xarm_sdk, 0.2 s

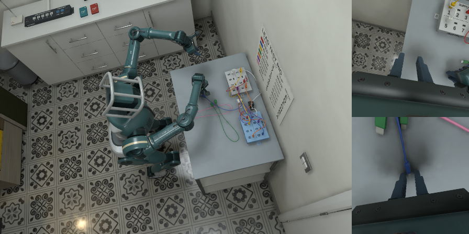R 482 131 18, -1 1 -100, -80 -60 0, 20. L 525 357 176, 44 0 -90, 0 -100 0, 29. Base. Camera 405 -749 1699, -7 41 -91, 97 -19 -16
right.set_servo_cartesian([481.8, 131.5, 18.1, -180.0, 0.7, -53.2])
right.set_gripper_position(153)
left.set_servo_cartesian([525.2, 357.2, 175.6, 179.7, -26.1, 0.3])
left.set_gripper_position(223)
base.move(0.0, 0.0, 0.0)

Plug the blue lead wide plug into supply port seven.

right.set_servo_cartesian([481.1, 131.5, 14.5, -179.9, 0.7, -53.3])
left.set_servo_cartesian([525.1, 357.2, 175.7, 179.7, -26.1, 0.3])
base.move(0.0, -0.1, 0.0)
